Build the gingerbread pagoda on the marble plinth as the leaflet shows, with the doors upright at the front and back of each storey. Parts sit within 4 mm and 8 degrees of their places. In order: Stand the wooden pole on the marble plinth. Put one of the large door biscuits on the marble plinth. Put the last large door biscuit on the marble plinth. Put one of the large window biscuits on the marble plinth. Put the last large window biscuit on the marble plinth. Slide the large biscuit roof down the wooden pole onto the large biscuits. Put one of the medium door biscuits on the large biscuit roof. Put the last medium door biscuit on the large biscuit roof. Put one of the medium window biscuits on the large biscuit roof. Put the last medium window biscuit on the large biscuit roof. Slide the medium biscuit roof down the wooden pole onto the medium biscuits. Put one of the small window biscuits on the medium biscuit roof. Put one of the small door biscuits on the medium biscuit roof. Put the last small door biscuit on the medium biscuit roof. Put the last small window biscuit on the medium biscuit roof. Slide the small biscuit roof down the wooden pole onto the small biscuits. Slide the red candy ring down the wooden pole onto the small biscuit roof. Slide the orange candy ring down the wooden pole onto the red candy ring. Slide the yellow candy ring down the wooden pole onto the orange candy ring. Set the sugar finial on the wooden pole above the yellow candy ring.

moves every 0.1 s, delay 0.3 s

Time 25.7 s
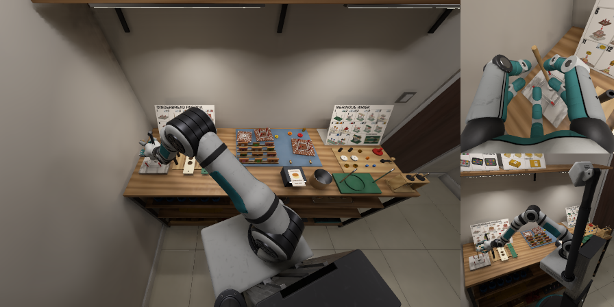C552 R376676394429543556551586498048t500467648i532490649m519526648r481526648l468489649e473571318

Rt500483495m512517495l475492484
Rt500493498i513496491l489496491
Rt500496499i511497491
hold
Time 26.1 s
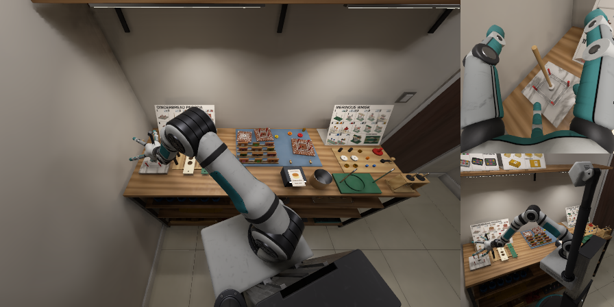C552 R376675394429543556551586498158t500413648i602467638m551570648r449570648l392465633e473571318

R502498499500499499500t500503500m499499500r501499500
R504491498502498495500t500507500m497496500r503496500
R508483496503497490500t500509500m495494500r505494500
R516476495505494484500t500510499m495492499r505492499
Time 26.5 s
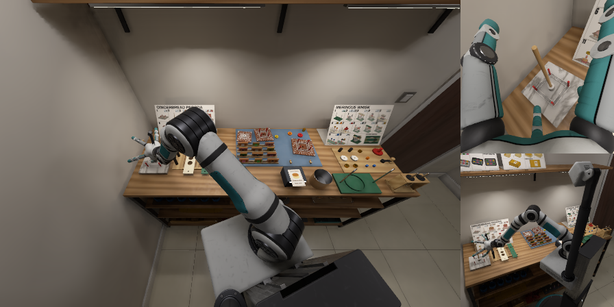C552 R376675394429543556551586498158t500410647i612464630m552572647r447572647l387463629e473571318

R525474496506492479500t500510499m494492499r506492499
R533477499506490476500t500508500m494492500r506492500
R537484501505488475500t500506500m494492500r506492500
R542490504504486474500t500505500m494491500r506491500
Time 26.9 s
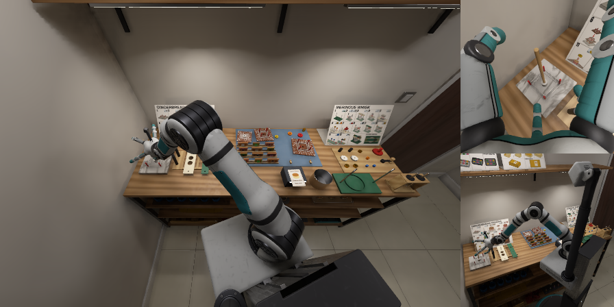C552 R382667393435554554568572509139t500422646i613464629m546563647r454563647l387463629e479561314

R546494506503484473500t500506500m494491500r507491500
R545498507502484475500t500507500m494491500r507491500
R542502508500485478500t500508500m493491500r507491500
R541505510499484480500t500508500m493491500r507490500
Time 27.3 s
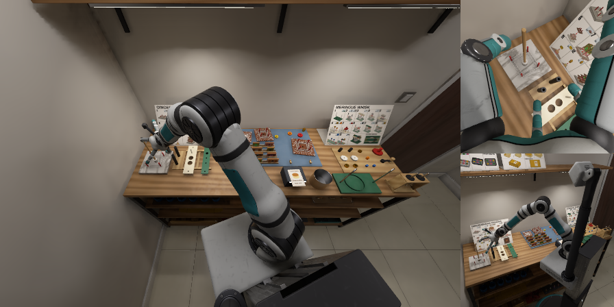C552 R397663393447570548585546526120t500429646i613464629m539554647r461554647l387463629e487554311

R545508512497481480500t500508500m493491500r507490500
R550511513495479479500t500508500m493491500r507490500
R552514514493477480500t500508500m493490500r507491500
R551515515491476481500t500509500m493490500r506491500
